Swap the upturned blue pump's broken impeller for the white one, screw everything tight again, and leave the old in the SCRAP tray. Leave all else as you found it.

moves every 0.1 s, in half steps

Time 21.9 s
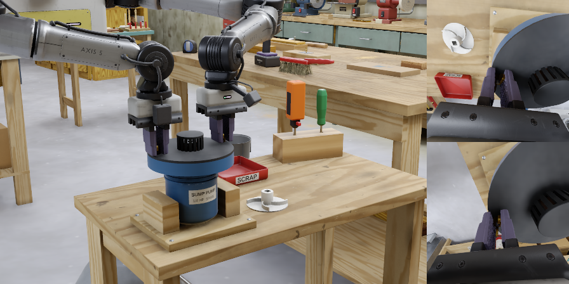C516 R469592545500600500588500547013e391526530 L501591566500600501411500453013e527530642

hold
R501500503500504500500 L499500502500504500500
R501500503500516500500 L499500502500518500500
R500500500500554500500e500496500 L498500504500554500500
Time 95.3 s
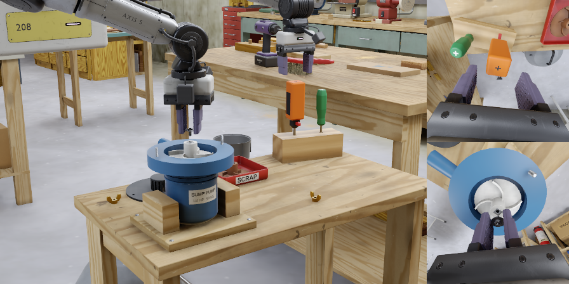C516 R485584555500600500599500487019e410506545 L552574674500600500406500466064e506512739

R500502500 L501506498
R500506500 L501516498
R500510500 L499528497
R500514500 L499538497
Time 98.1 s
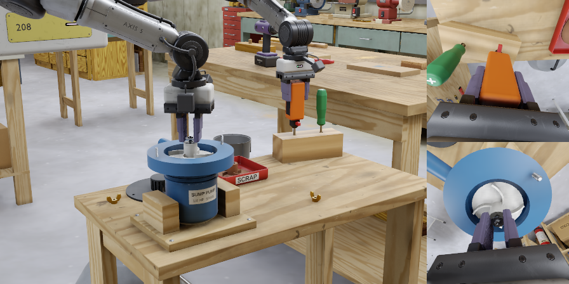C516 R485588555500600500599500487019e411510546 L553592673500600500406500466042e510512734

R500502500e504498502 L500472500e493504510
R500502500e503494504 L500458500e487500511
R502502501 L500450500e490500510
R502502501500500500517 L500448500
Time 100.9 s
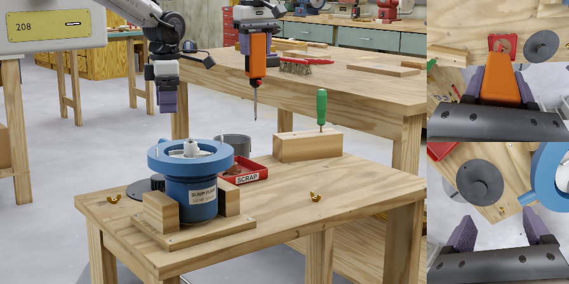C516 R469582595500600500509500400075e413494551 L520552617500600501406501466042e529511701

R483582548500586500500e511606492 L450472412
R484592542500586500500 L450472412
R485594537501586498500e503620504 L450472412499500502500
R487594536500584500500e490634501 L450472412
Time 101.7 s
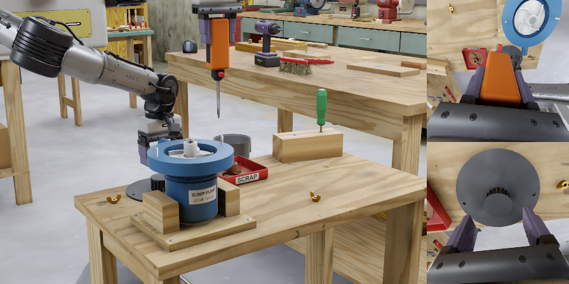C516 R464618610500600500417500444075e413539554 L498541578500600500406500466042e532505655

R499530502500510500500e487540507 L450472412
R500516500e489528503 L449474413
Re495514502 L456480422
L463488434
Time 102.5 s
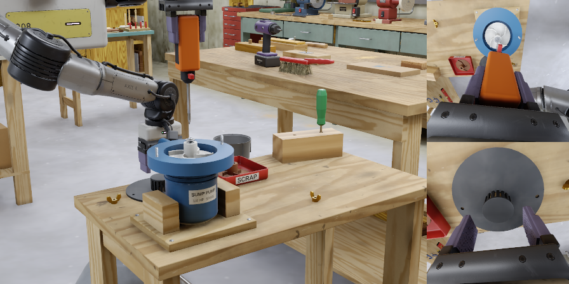C516 R464621610500600500416500446075e411546555 L485538555500600500406500466042e522501627

R500500500 L502504501
L502500501
hold
hold
R500506500 L501502498
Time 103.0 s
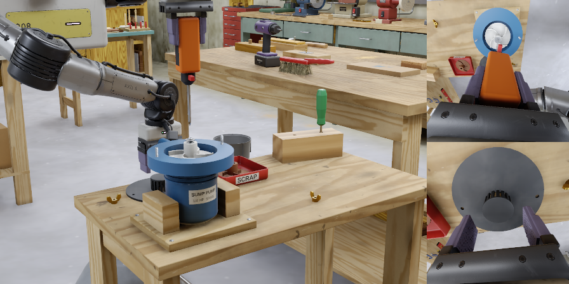C516 R464622610500600500416500446075e411546555 L485539555500600500406500466042e522502627

R500512500 L501506498
R500524500 L500514500e500500500
R500534500 L500520500
R500538500 L500524500
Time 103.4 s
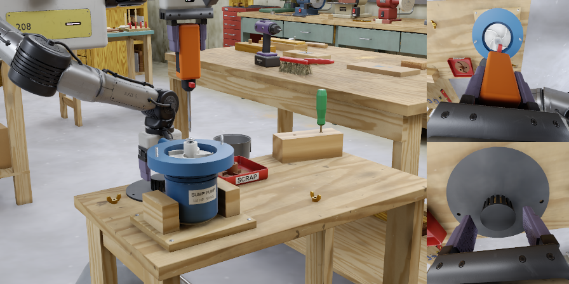C516 R464628610499600500416500446075e410549557 L485543555500600500406500466042e522503627

R500536500e492530511 L500524500
R500526500e488532509 L500520500
R500516500500500500460e488526505 L501516498
R500508500500500500460 L501514498
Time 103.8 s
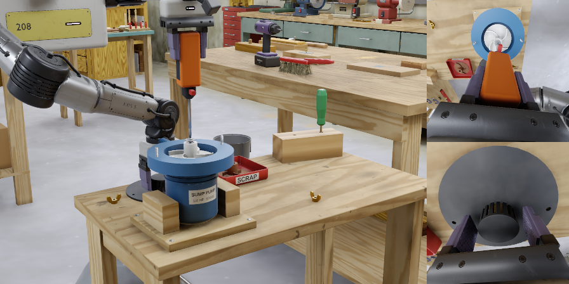C516 R464633610500600500416500446075e408555559 L485546555500600501406500466042e522505627

R498502499500500500460 L500516500
R497500501500500500460
R499500502500500500460
R499500502500500500460 L499516502
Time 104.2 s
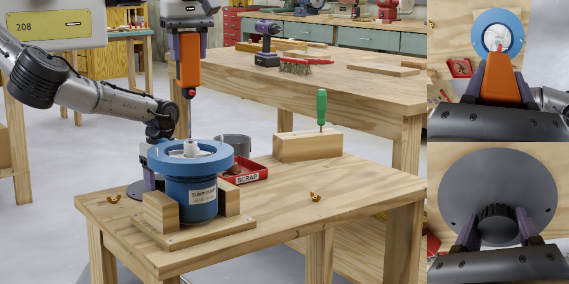C516 R464633610500600500416500446056e408556559 L485546555500600501406500466042e522505627

R499500502500500500490
R499500502500500500490
R499500502500500500490 L499516502
hold
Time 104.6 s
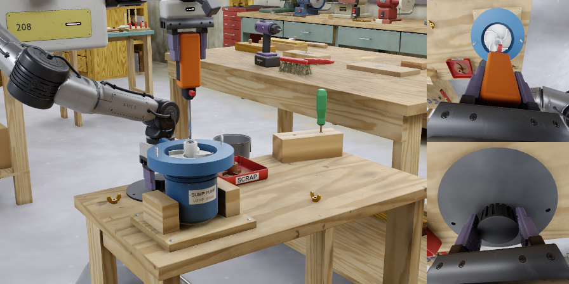C516 R464633610500600500416500446056e408556559 L485546555500600501406500466042e522505627

L500516500
hold
R497500501
L499516502
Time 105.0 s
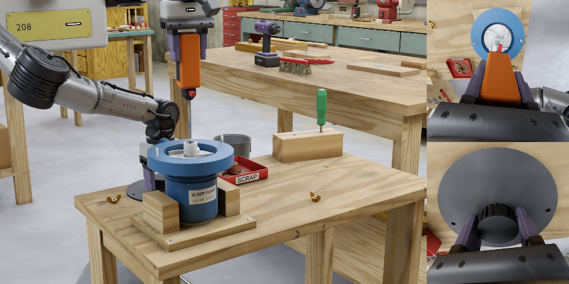C516 R464633610500600500416500446056e408556559 L485546555500600501406500466042e522505627

hold
hold
L500516500
hold
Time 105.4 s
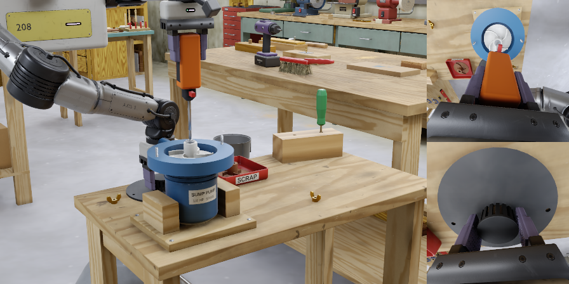C516 R464633610500600500416500446056e408556559 L485547555500600501406500466042e522505627

hold
L499516502
hold
hold
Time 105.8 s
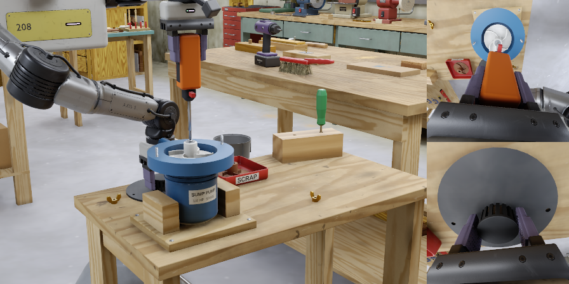C516 R464633610500600500416500446056e408556559 L485547555500600501406500466042e522506627

L500516500
hold
hold
hold
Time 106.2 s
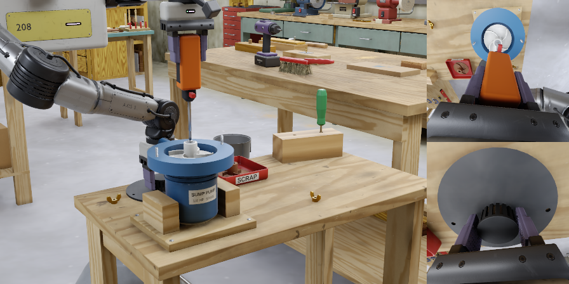C516 R464633610500600500416500446056e408556559 L485547555500600501406500466042e522506627

hold
L499514502
hold
hold
hold
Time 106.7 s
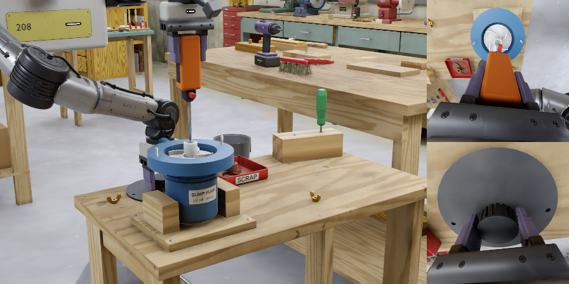C516 R464633610500600500416500446056e408556559 L485547555500600501407500464042e522506627

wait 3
R498500504
hold
hold
R497500501
hold
hold
L500508500498502499500
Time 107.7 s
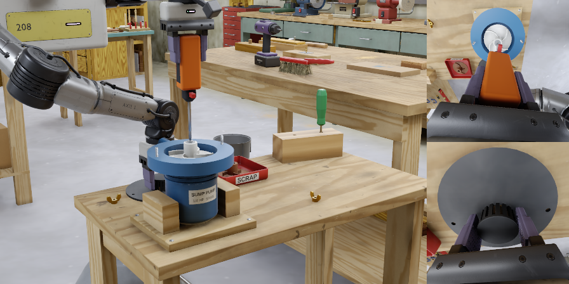C516 R463633610500600500416500446056e408556559 L485547555500600501407500465042e523506627

L499504502498500499500
R500492500 L500500500
R500482500 L500496500500500500500
R500462500 L500492500
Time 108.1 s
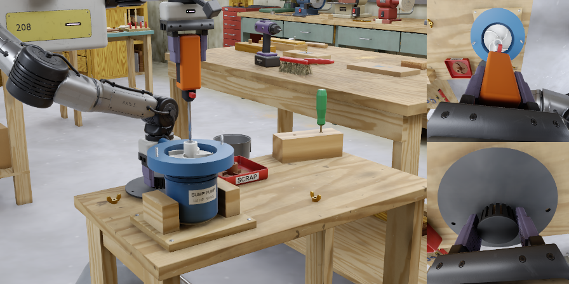C516 R463630611500600500416500446056e408555558 L485547555500600500407500464042e523506627

R501442498 L500486500
R501422498 L502474501500500500500
R503408499e508448477 L504466505
R503400499e511442479 L514470521
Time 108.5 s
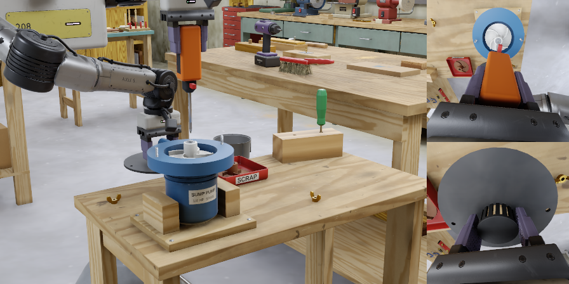C516 R463615610500600500416500446056e409546553 L485543556500600500407500464042e523504628

R502396501e508438477 L524478540
R499392502 L537486566
R501394498 L547492582
R506404489 L554496590e533502599
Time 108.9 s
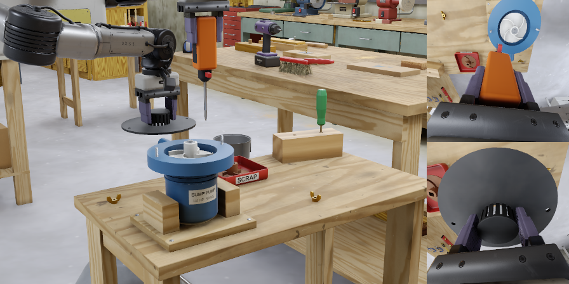C516 R463588610500600500416500446056e411533549 L494540571500600500407500464042e529503642

R510418478 L556500594e527502606
R519442456 L555502596e521504609
R527464433 L553508595
R534484416 L553514592
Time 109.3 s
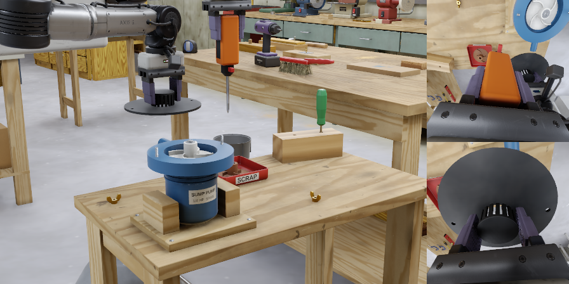C516 R468577599500600500416500446056e409525544 L506541592500600500407500464042e533504666

R539496403 L554520593
R540500401 L554524593
R540500401498498499500e487492486 L553526592
R541500399e491490491 L553528592500502500500
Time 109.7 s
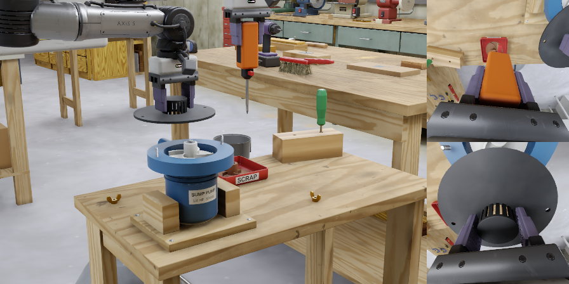C516 R477577577499600500416500445056e404524540 L518547613500600500407500464042e532509690

R540500401e496492495 L554528590
R535504410e500498500 L554528590
R530508423e504502505 L553528592503500499500
R521516448e503506506 L553526592
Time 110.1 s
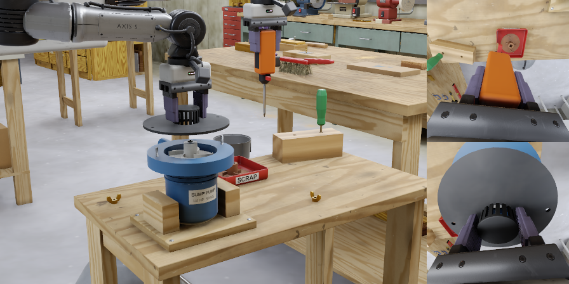C516 R483578560500600500416500445056e404523540 L528552631500600500406500465042e525511712

R513520471 L553526592
R507518490 L553526592
R503514499500500500500 L553528592e453508566
L553528592e456508560
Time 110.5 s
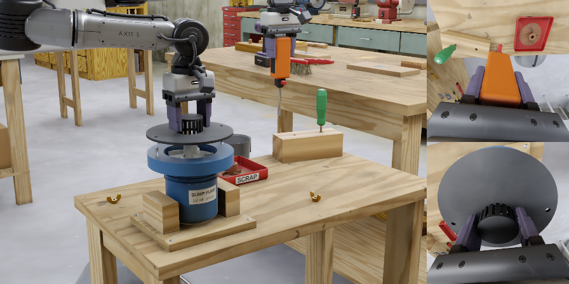C516 R485582556500600500416500445056e405526541 L541560654500600500406500465042e515512729

L552526589e459504551
Re502498501 L549526581500502500500e465502540
L543528571
L528528549
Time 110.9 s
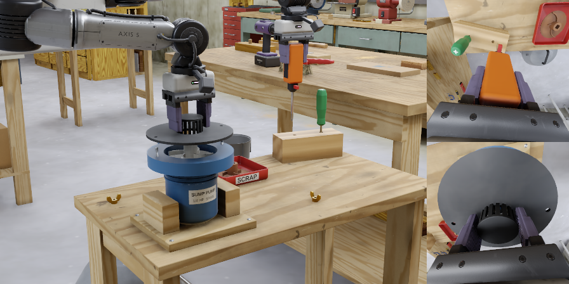C516 R485582556500600500416500445056e405526541 L551566671500600500406499466042e507513738

L516528529
L508520511
L504512502
L501504498
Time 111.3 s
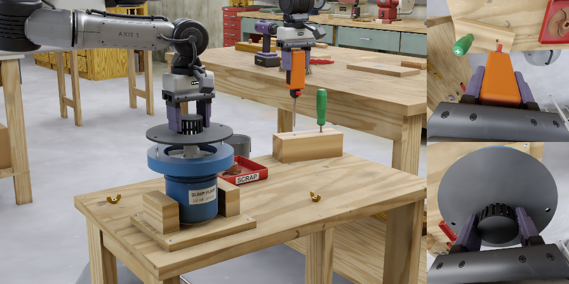C516 R485582556500600500416500445056e405526541 L553571673500600500406500466042e506513739

hold
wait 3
R501500498
R504500497
hold
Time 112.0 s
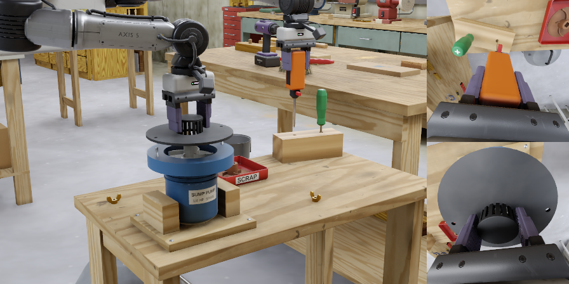C516 R485582555500600500416500445056e405526541 L552571673500600500406500466042e506513739

R502498501
hold
hold
R501500498 L502502501
R501504498 L502508501
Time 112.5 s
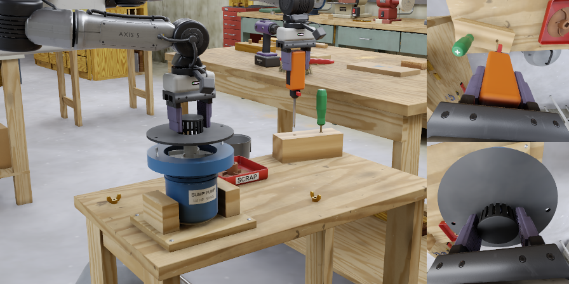C516 R485582556500600500416500445056e405526541 L553571673500600500406500466042e506513739

R501510498 L502518501
R501514498 L503526499
R501514498 L502534501
R500514500 L500542500
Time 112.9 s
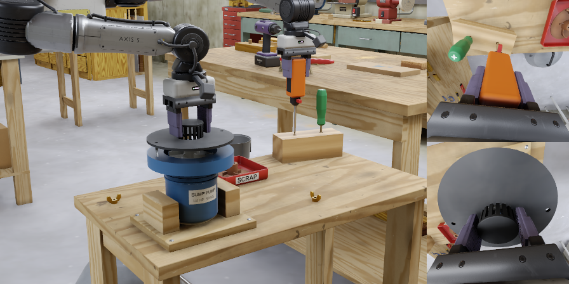C516 R485585555500600500416500445056e406528542 L553577673500600500406500466042e507513738

R500510500 L500550500
R500506500 L500554500
Re502502501 L500548500e510508490
L500536500
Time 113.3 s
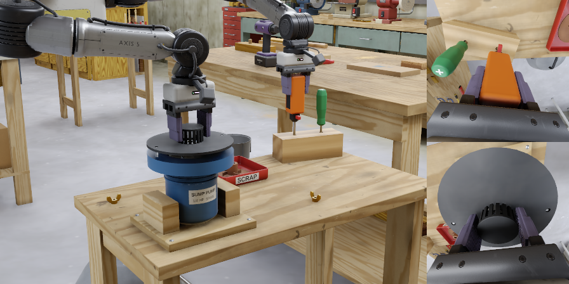C516 R485587555500600500416500445056e405529542 L553589673500600500406500466042e509513736

L501520498
L502512501500500500522
hold
L500500500
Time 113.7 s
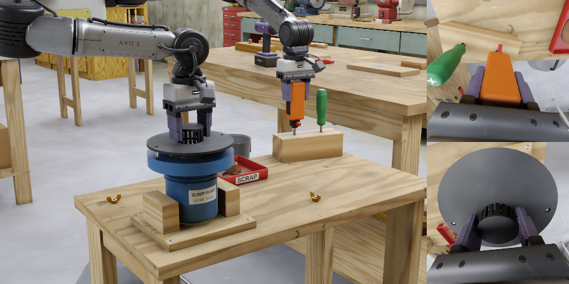C516 R485587555500600500416500445056e405529542 L553592673500600500406500466042e510514735

hold
hold
hold
hold
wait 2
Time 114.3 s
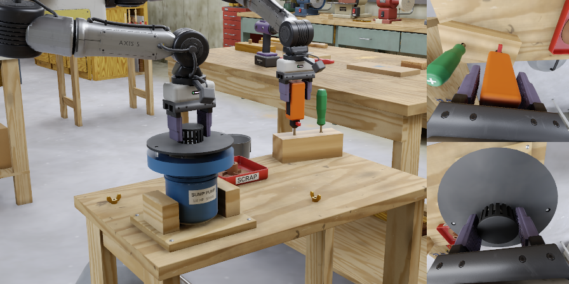C516 R485587555500600500416500445056e405529542 L553592673500600500406500466059e510514735

hold
hold
hold
R500502500 L500492500
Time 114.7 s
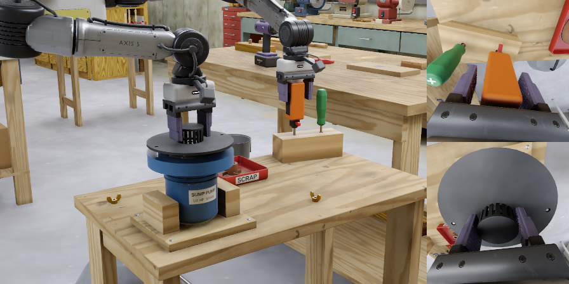C516 R485587555500600500416500445056e405529542 L553592673500600500406500466064e510514735

R500504500 L500480500
R502510501e499498502 L500464500
R502514501 L500454500
R500514500 L502448501
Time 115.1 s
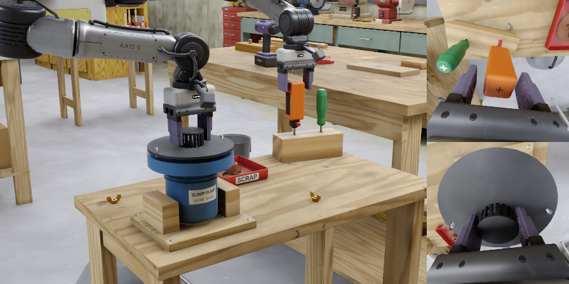C516 R485589555500600500416500445056e406529543 L553585673500600500406500466064e508513737

R500512500 L500448500
R500508500 L501460498
R500504500500502500519 L501476498e494506503
L500490500
